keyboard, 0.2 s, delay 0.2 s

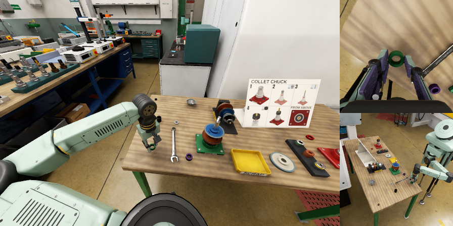R -90 488 318, 0 100 0, 81 0 58, 32. Base. Head -7 41. Camera 555, 0 66 75, 100 0 0

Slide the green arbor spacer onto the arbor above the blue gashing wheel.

> d29 r33 w16 x5
